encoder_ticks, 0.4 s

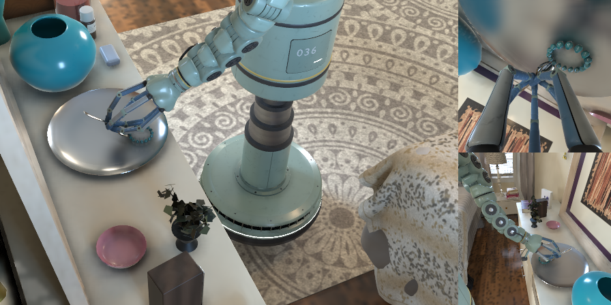R joints 71 21 -29 30 60 -12 -42, 153 -563 46, -15 -79 -59, 91 -35 24, 0, tips 0 -3 190, -10 3 180, 3 4 190, -6 8 193, -10 -3 193. Torso joints 229. Camera 1286 -854 1275, -58 32 -75, 42 90 6
2861,2285,1713,2390,2726,1912,1567,0,0,-3,190,-10,3,180,3,4,190,-6,8,193,-10,-3,193,229

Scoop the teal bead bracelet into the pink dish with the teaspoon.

2821,2273,1729,2402,2694,1915,1599,0,0,8,185,7,-2,189,0,0,188,5,-7,185,-6,-2,192,228
